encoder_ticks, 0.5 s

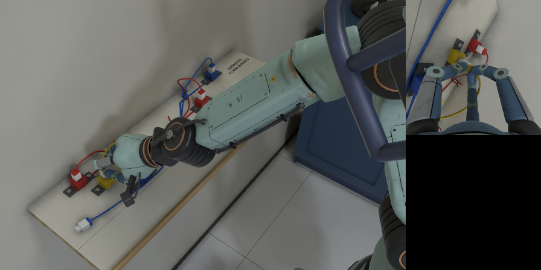R joints -23 5 117 -116 15 129, 556 183 65, 79 13 -60, 60 -3 80, 6, tips 0 -22 146, 6 1 142, -6 0 141. Torso joints 112. Base. Camera 65 558 728, 39 -60 -70, -84 -55 0
1785,2104,3382,724,2222,3514,6,0,-22,146,6,1,142,-6,0,141,112,0,0,2048

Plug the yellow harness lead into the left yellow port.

1786,2109,3384,698,2223,3540,3,0,-22,146,-1,0,138,4,-4,135,112,0,0,2048
